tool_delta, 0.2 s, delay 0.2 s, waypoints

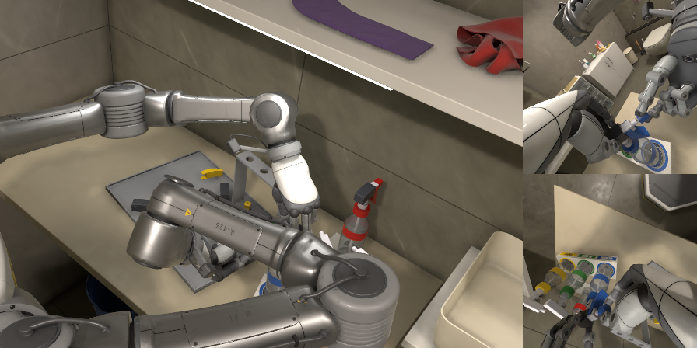R 63 753 714, 80 3 60, -8 100 5, 4, tips 16 34 134, 18 61 135, 7 49 67, -11 47 60. L 134 738 743, 13 99 2, -42 4 91, 17, tips 15 -31 134, 25 -64 135, 7 -64 135, -11 -47 60. Base. Camera 976, 6 63 78, 99 -10 0

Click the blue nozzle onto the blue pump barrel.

R501500506500500500496t500517495i501485494 L501501499500500499485t515468487i498515494m498517491r500500500 B500500500
